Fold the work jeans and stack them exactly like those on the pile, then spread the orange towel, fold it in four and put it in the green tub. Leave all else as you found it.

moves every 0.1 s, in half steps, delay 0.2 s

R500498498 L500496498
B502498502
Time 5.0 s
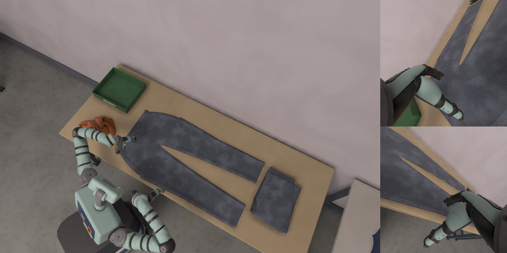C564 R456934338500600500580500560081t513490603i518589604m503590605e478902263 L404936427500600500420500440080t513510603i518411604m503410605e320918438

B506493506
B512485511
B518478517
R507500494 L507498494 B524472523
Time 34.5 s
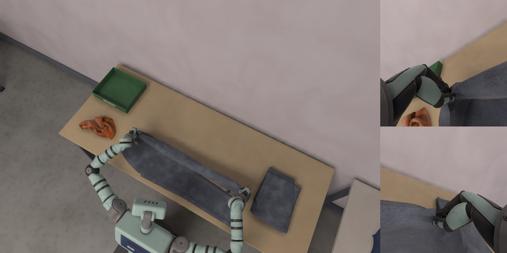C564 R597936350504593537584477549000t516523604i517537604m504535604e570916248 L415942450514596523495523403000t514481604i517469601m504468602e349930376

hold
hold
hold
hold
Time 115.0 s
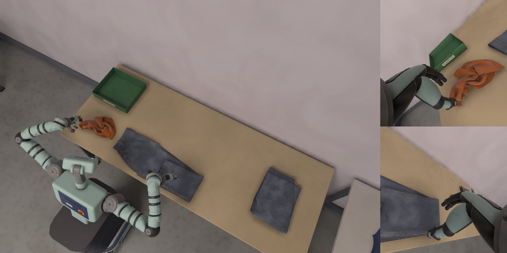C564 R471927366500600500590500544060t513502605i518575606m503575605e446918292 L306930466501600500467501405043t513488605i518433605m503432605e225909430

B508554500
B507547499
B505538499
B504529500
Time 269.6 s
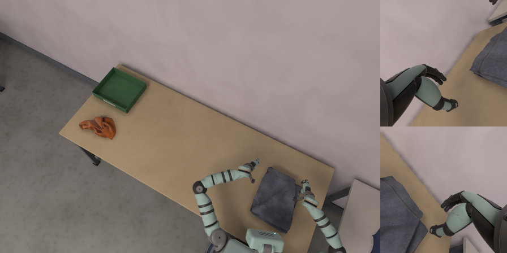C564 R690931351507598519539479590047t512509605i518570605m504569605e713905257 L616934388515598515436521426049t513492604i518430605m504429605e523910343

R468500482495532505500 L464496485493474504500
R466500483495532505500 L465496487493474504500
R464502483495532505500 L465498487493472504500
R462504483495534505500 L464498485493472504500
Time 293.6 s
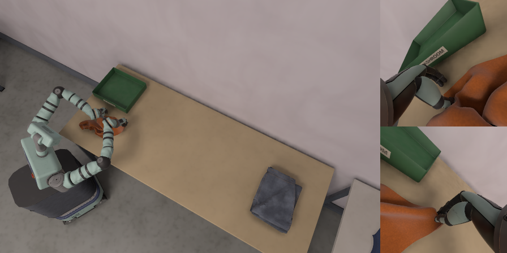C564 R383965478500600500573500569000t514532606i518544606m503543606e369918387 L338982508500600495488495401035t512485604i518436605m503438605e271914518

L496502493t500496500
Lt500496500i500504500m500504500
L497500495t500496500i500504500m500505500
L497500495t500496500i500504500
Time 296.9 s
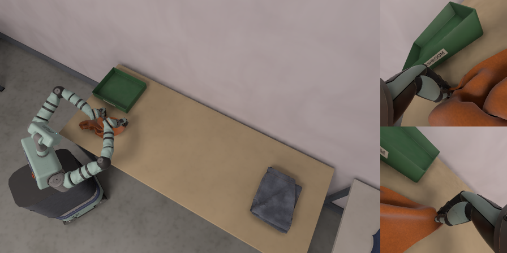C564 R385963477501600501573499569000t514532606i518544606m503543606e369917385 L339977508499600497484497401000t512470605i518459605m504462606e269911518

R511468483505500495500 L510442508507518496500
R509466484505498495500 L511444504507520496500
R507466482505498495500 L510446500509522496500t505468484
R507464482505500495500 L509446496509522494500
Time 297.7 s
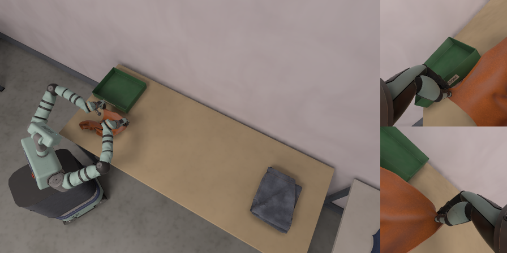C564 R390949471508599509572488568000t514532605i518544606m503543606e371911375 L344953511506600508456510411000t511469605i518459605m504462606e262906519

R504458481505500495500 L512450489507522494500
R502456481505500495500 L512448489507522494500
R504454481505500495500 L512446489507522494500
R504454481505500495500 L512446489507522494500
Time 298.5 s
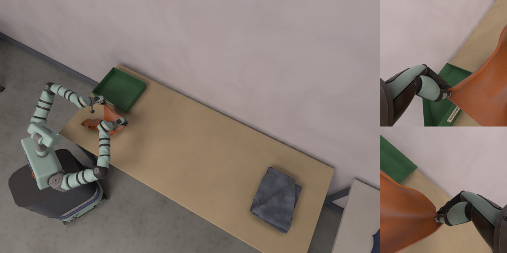C564 R393930464518597516571476566000t514532605i518544606m503543606e370905366 L351931508517597517431524432000t511469605i518459605m504462605e260903518

R501440473508512488500 L518436488508512488500
R501438473508512488500e489474484 L518436488508512488500
R500434471508512488500 L520436488508512488500
R500432469508512488500 L522436487509512486500
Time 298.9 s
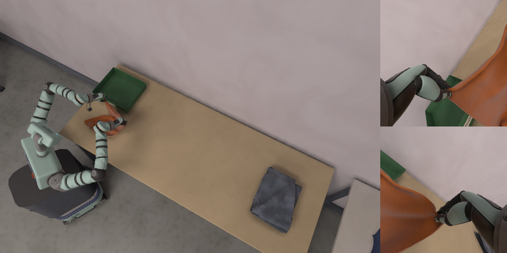C564 R394918459527594520573466559000t514533605i518544606m503543606e368899362 L355918506527594520426533441000t511469605i518459605m504462605e261900517

R500432469508512488500 L524434487509512486500
R498430472508512488500t503534482 L523432485508512488500
R498430470508512488500 L521434485508512488500
R500430469508512488500 L521434485509512486500
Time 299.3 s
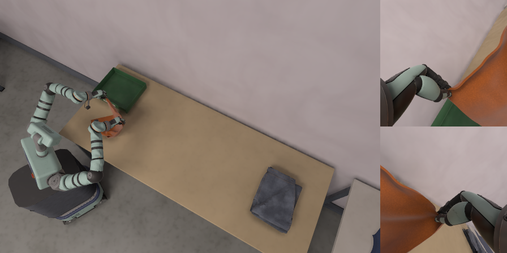C564 R395903452537590523575456550000t514533605i518544606m503543606e365894358 L361903504537590523425543451000t511469605i518459605m504463605e264898514

R498432470508512488500 L521434485509512486500
R496434472507512486500 L521434483507512486500
R496434472507512486500 L520436486507512486500e517486482
R497434474505512487500 L520436486507512486500
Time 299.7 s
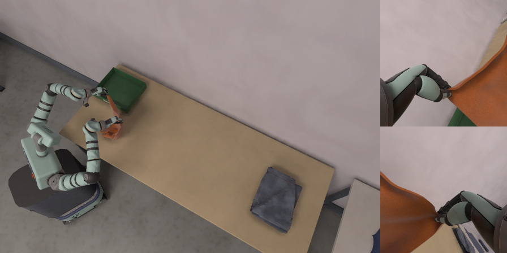C564 R395888446547585525575447540000t514533605i518544606m503544606e362890355 L367889501547585524425553460000t511469605i518459605m504463605e268896511

R497436474505512487500 L517434484505512485500
R497438474505512485500 L519436484505512485500
R497436474505512485500e484480501 L519436484505512485500
R495436475505512487500 L519438484505512485500
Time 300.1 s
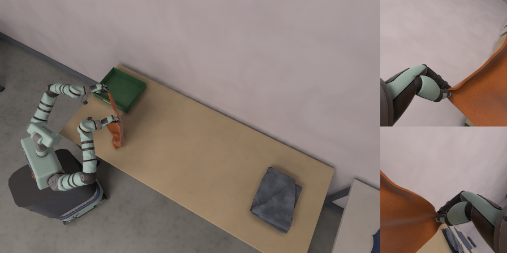C564 R396874440558578524572438531000t514533605i518544606m503544606e359886355 L372875498557579523427562470000t511469605i518459605m504463605e272892506

R492436473505512487500 L519436482507512484500
R495436475505512485500 L519436482505512485500
R495444476503512487500 L517444484505510487500
R494452481504510489500 L514452487505508487500
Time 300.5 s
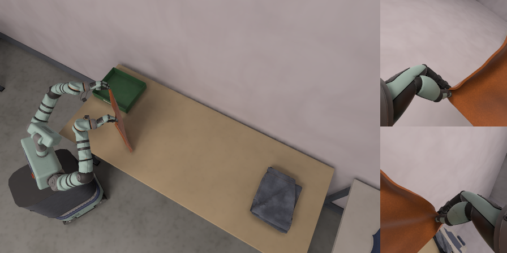C564 R395860435567571521567429522000t514533605i518544606m503544606e355881355 L377861494567571520432570479000t511469605i518459605m504463605e276890500

R497462484504508491500 L508462488502506489500
R496472491503504493500 L505474493503504493500
R495484495501502496500 L501486496
hold
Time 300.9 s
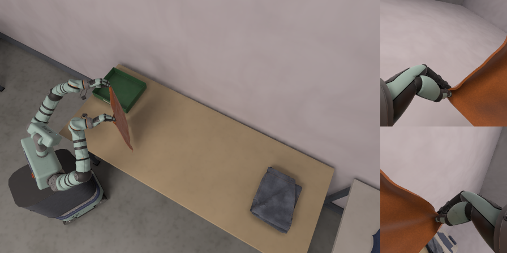C564 R395851431573565518564424515000t514533605i518544606m503544606e354879356 L381852492573566518436575484000t512469605i518459605m504463605e279888496

L498496498500500498500
hold
R498498498
L496498499
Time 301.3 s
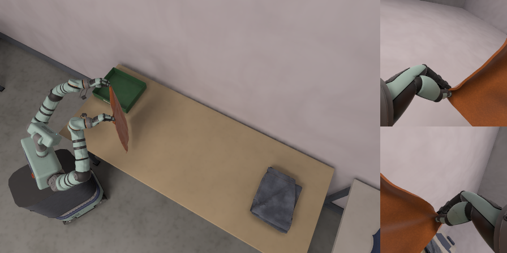C564 R395850430574564518563424515000t514533605i518544606m503544606e353879356 L381851492574564518437576485000t512469605i518459605m504463605e280888496

hold
R496498501
hold
R496496499
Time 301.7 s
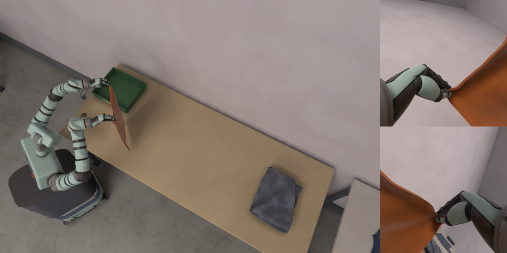C564 R395850430574564518563424515000t514533605i518544606m503544606e353879356 L381851492574564518437577485000t512469605i518459605m504463605e280888496

hold
hold
hold
hold
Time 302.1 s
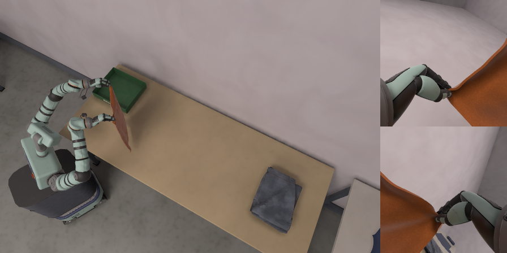C564 R395850431574564518563424515000t514533605i518544606m503544606e353879356 L381851492574564518437577485000t512469605i518459605m504463605e280888496

hold
hold
hold
hold
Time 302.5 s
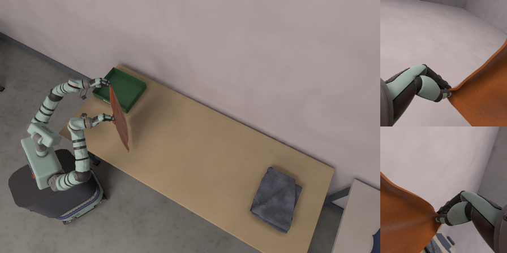C564 R395850431574564518563424515000t514533605i518544606m503544606e353879356 L381851492574564518437577485000t512469605i518459605m504463605e280888496

R494498501 L494496499
R491498504 L490496502 B501498499
R489496506 L487498507 B502497498
R491496506 L487498507 B503496498
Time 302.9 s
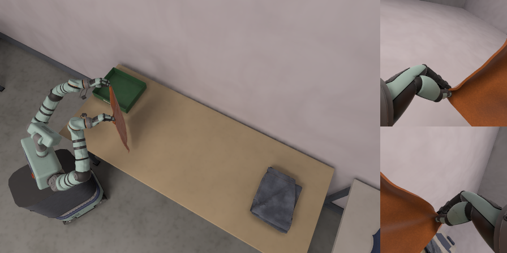C564 R395850431574564518563424515000t514533605i518544606m503544606e354879356 L381851492574564518437577485000t512469605i518459605m504463605e280888496

R487498509500498500500 L484498510 B503494498
R482498512 L480498510 B503493497
R478496513 L476496511500498500500 B504493496
R477496515 L472494514 B505492496
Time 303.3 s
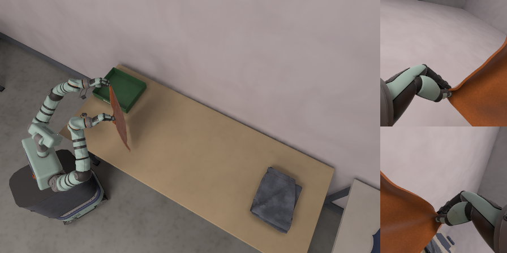C564 R395850431574565518563424515000t514533605i518544606m503544606e355878355 L381851492575564517437577485000t512469605i518459605m504463605e280889498

R475498519500498500500 L471496518500498502500 B505490496
R473498520500496500500 L471498518500498502500e479500517 B506489495
R473496516 L469498517500498500500 B506489494
R471496520502498500500 L465496519500498500500 B507489494
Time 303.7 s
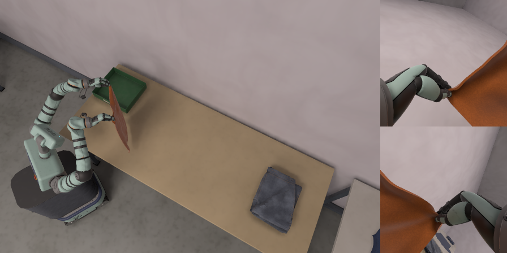C564 R395850431574565518563424515000t514533605i518544606m503544606e357877355 L381851492574565518437576485000t512469605i518459605m504463605e281889499

R466496525 L462496522500498500500 B507488494
R467498527500498500500 L462498524500498500500 B507487494
R468498525500496500500 L462498524 B507486494
R466496523 L462496522500498500500 B508486494
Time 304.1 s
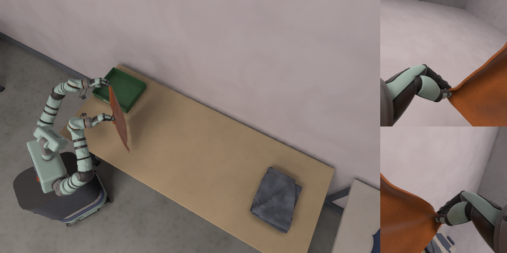C564 R395850431574564518563424514000t514533605i518544606m503544606e360875355 L381851492575564517437577485000t512469605i518459605m504463605e283890501

R464496524500498500500 L462496522500496502500 B508486493
R465498528500496498500 L461496527 B508486493
R464498526 L459496527500498500500 B508485493
R464496526500498500500 L458498525500498500500 B508485493
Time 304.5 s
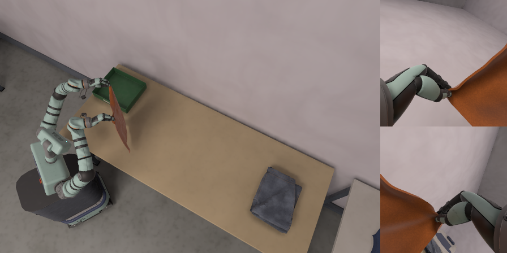C564 R395850431574564518563424515000t514533605i518544606m503544606e362873354 L381851492574565518437576485000t512469605i518459605m504463605e285892501

R464496526 L460498523500498500500 B508486493
R464498526500496500500 L460496523500496500500 B508486493
R466498525 L460496525 B508486494
R468498523502496500500 L462496522500498502500 B507487494
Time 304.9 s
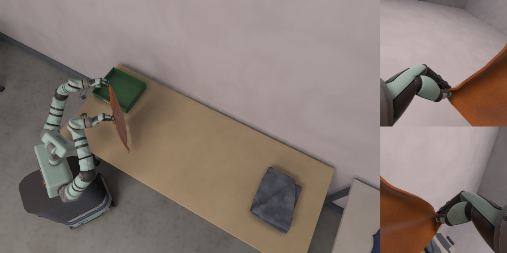C564 R395850431575564517563423515000t514533605i518544606m503544606e364871354 L381851492575564517437577485000t512469605i518459605m504463605e287894501

R468498523 L464496522e471504510 B507487494
R469496519500498500500 L463496520500498500500 B507488494
R471496518500498500500 L467496519 B506488494
R473498520 L471496518500498500500 B506489495
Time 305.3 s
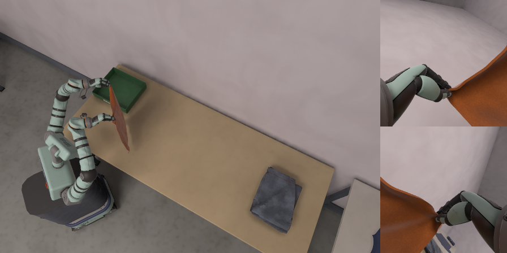C564 R395850431575564518562423515000t514533605i518544606m503544606e366870353 L381851492574565517437576485000t512469605i518459605m504463605e287895499

R477496515500498500500 L473496516 B506490495
R477496515 L474496513500498500500 B505491495
R478498513502498500500 L476496511 B505492496
R480496510502498498500 L475496509500498502500 B504493497
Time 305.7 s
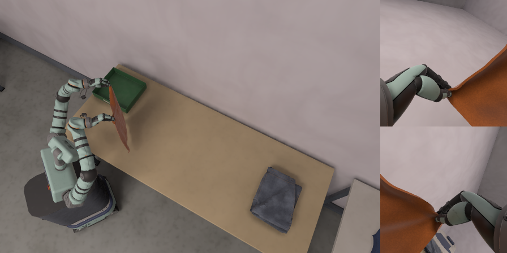C564 R395850431574565517563424515000t514533605i518544606m503544606e366870353 L381851492575564517437577485000t512469605i518459605m504463605e289896498

R486496509 L482496510 B503493497
R487498507 L485496505 B503494498
R490498502 L488496502 B503496498
R493498504500498500500 L493496504 B502497498
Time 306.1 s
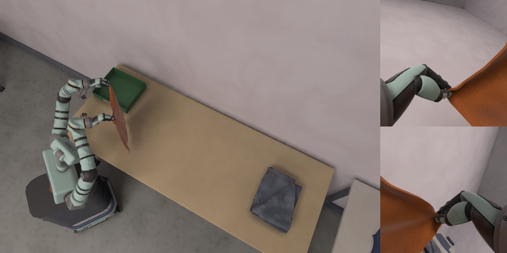C564 R395850431575564518562423515000t514533605i518544606m503544606e367869353 L381851492574565517437576485000t512469605i518459605m504463605e290897497

L495496503
R495496497 L495496497
hold
hold
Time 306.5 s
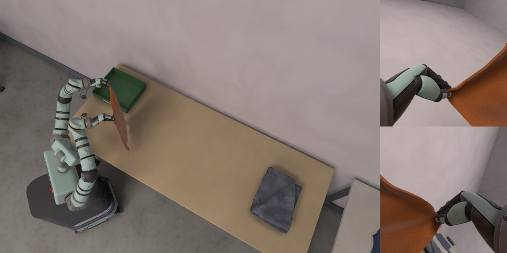C564 R396850431575564518562423515000t514533605i518544606m503544606e367869353 L381851492574565517437576485000t512469605i518459605m504463605e291897496

hold
hold
hold
hold
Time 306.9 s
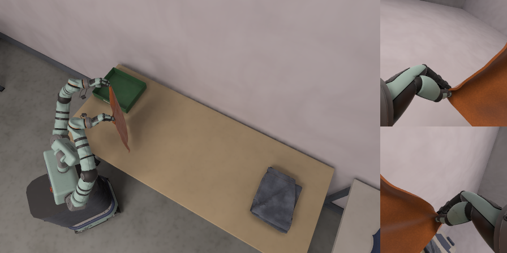C564 R395850431575564518562423515000t514533605i518544606m503544606e367869353 L381851492574565517437576486000t512469605i518459605m504463605e291897496

hold
hold
hold
hold
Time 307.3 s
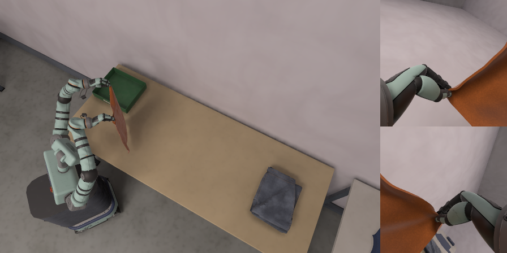C564 R395850431575564518562423515000t514533605i518544606m503544606e367869353 L381851492574565517437576486000t512469605i518459605m504463605e291897496

hold
hold
hold
hold
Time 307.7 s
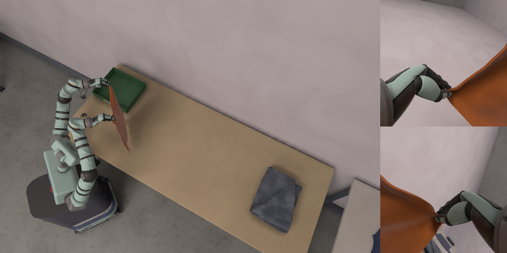C564 R395850431575564518562423515000t514533605i518544606m503544606e367869353 L381851492574565517437576486000t512469605i518459605m504463605e291897496

R485500499e502506512 L508500498500502500500
R474506501500502502500e504512520 L521504502500506502500
R462514504e502514528 L536510505500510502500
R454518505498502502500e493508526 L546514507500514502500
R452526504499504504500e484500520 L554522505500516502500
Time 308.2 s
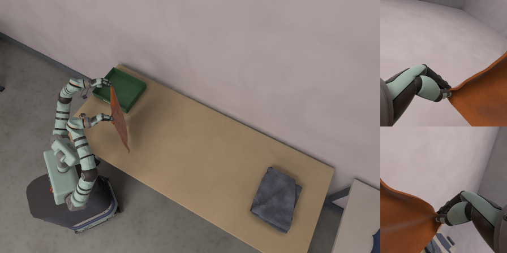C564 R391851431574565517563424515000t514533605i518544606m503544606e367871356 L384852492574566514435575488000t512469605i518459605m504463605e294898496

R453532501499506506500 L556528503500518502500
R467536501499504506500 L551532498501516504500
R487538497499504506500 L543536493499514504500
R502544491499504506500 L541544490499510504500
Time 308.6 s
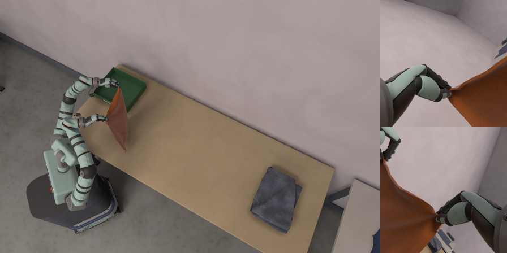C564 R381858433572567515566426514000t514533605i518544606m503544606e363870358 L397858494573568505432574496000t512469605i518459605m504463605e301901496

R512550489499502506500 L536550488501506506500
R518556488499502506500 L532556485501504506500
R523558485499502506500 L529558482501504506500
R525560485497502507500 L529560484501506506500
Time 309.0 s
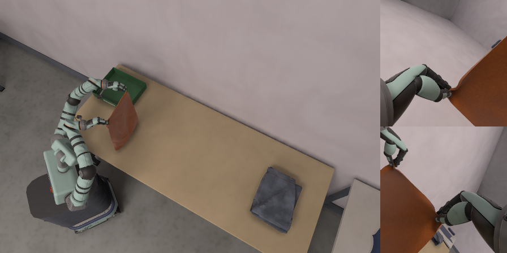C564 R383870432570570513569429513000t514533605i518544606m503544606e366870355 L406869492571571500429571500000t512469605i518459605m504463605e305905497

R527560484497504507500e535518493 L529560484499506506500
R527558484499504506500 L529560484499504506500
R525556485500502508500 L531558483501504506500
R525556485499502506500 L531556481501504506500
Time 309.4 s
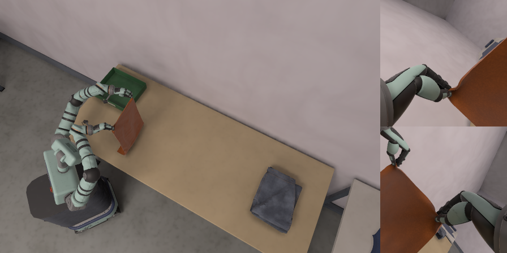C564 R389884429567573511572432512000t514533605i518544606m503544606e373872352 L412884489567574497426567503000t512469605i518459605m504463605e307910498

R525556485499504506500 L531554481501502504500
R525556485499504506500 L531554483501502504500e524518497
R527554484499502506500 L531556483501502506500e524516495
R529554484499502506500 L531554481501502506500
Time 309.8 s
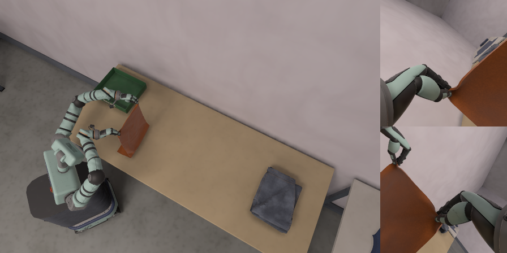C564 R395897427564576509576435511000t514533605i518544606m503544606e378876350 L420897486564576496424565505000t512469605i518459605m504462605e311915498

R529554482499502506500 L531554481501502506500
R527556482499504506500 L531556481501502506500
R527556484499504506500 L531556481499504506500
R529556484499502506500 L531556483
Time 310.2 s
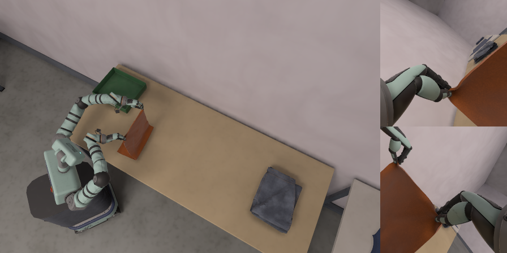C564 R402911424560579508579439510000t514533605i518544606m503544606e384880348 L427911483561579496421561506000t512469605i518459605m504462606e316919497

R531556481499502506500 L531554481501502504500
R531556481 L531556481501502506500
R529556484499502504500 L531556481501502506500
R529556484499502506500 L529556484501500506500
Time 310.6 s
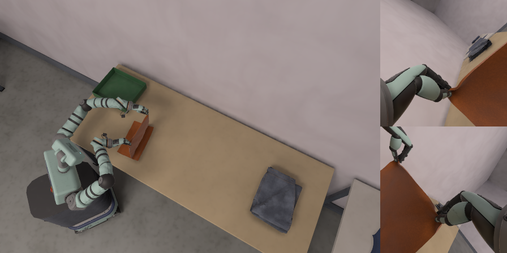C564 R409924420557582506581442509000t514533605i518544606m503544606e391886346 L434924479557582494419558508000t512469605i518459605m504462606e322925495

R529556484501504506500 L529556482501500504500
R529554482501504506500e533548493 L531554481501500504500
R529556482499502506500e533550491 L529556484501500506500
R531556483499502504500e530546488 L529556482503500505500
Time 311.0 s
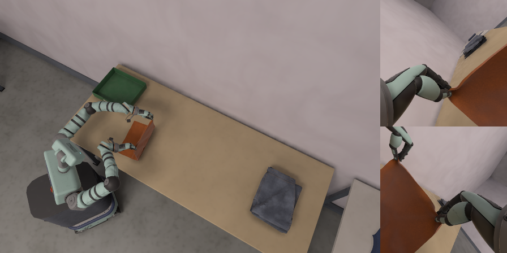C564 R416937417554584505584446507000t514533605i518544606m503544606e397894345 L442937476554584494416554509000t512469605i518459605m504462606e329930492

R529556484499502504500e529550490 L529556482503500504500
R529556484499502506500e532556487 L529554482501502504500
R531556483501502506500e528556486 L529556482501502506500e537524464
R527550484501502504500e520546488 L527550484
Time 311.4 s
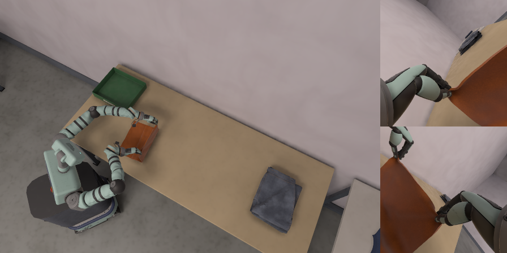C564 R423951414550586503586449507000t514533605i518544606m503544606e403904342 L449951473550586495414551510000t512469605i518459605m504462606e335936486

R521540485501502504500 L521538485500500502500
R516532489 L512530489501500504500
R511520492 L509518492
R505508495 L503508493
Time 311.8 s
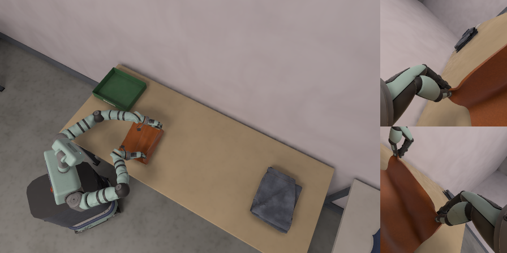C564 R429962411547588503588453505000t514533605i518544606m503544606e406912339 L455962470547588494413548511000t512469605i518459605m504462606e341939480

R500500498 L497500496
hold
hold
R498496498500500502500
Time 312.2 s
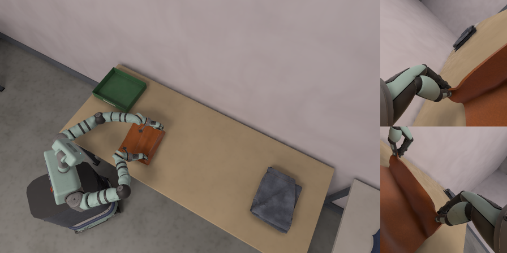C564 R430964410547588503588452505000t514533605i518544606m503544606e407913339 L456964469547588494412547511000t512469605i518459605m504462606e342940479

hold
hold
L493496497
hold
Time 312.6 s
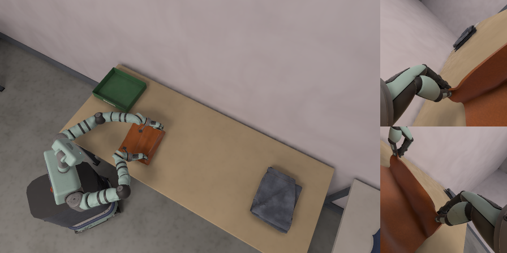C564 R430964410547588503588453505000t514533605i518544606m503544606e407913339 L456964469547588495412547511000t512469605i518459605m504462606e342940479

hold
hold
hold
B502497500
B508489500
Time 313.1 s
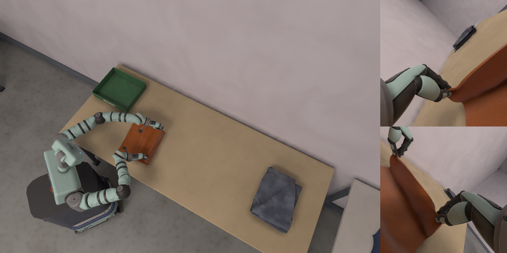C564 R430964410547588503588453505000t514533605i518544606m503544606e407913339 L456964469547588495412547511000t512469605i518459605m504462606e342940479

B515479500
B522470500
B527462500
B532455500
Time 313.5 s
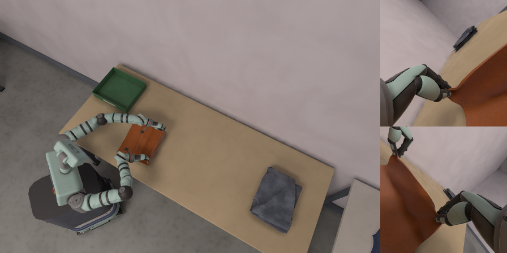C564 R439964406547588503588453505000t514533605i518544606m503544606e416913334 L465964465547588494413547510000t512469605i518459605m504462606e351940474

B535451500
B536450500
B535451500
B533454500
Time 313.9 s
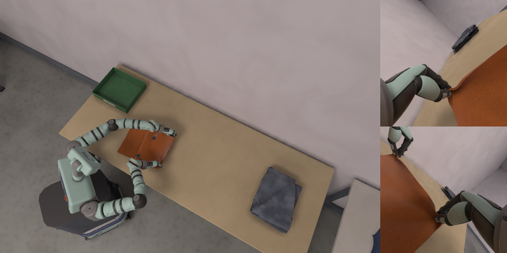C564 R462964393547588503588453505000t514533605i518544606m503544606e439913322 L488964452547588495412547511000t512469605i518459605m504462606e374940462

B530458500
B525465500
R494496501 B519474500
B512484500
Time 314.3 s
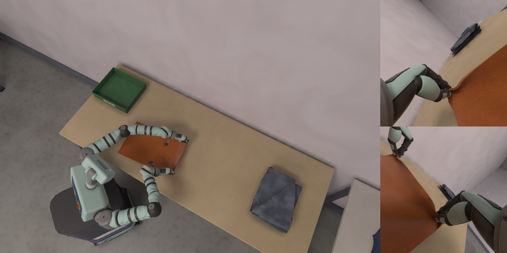C564 R483964382546589504588454505000t514533605i518544606m503544606e459913311 L509965441546588495412547511000t512469605i518459605m504462606e393940452

hold
hold
hold
hold
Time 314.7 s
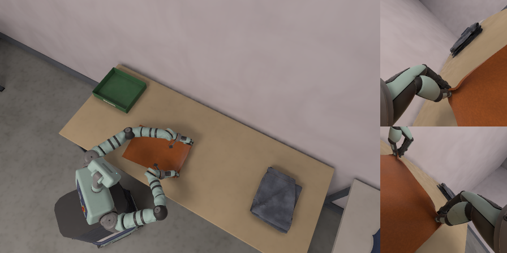C564 R487964381547588503588453505000t514533605i518544606m503544606e463913309 L512964439547588495412547510000t512469605i518459605m504462606e398940450

hold
hold
hold
hold
